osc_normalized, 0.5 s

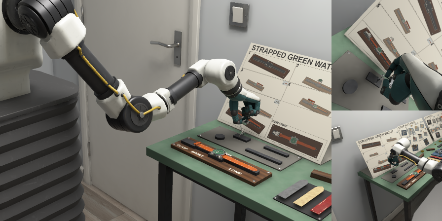R 586 -380 61, 3 -16 -99, 100 -8 4, 0, tips 18 35 106, 19 55 108, 7 44 67, -10 41 60, -21 40 54. Base. Camera -595 -1066 631, 71 61 -37, 66 -75 2

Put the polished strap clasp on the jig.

[-0.491, 0.183, 0.083, 0.003, 0.025, 0.017, 1.00, 0.000, 0.000, 0.000, 0.000, 0.000, 0.000, 0.000, 0.000, 0.000, 0.000, 0.000, 0.000, 0.000, 0.000, 0.000, 0.000, 0.000, 0.000]
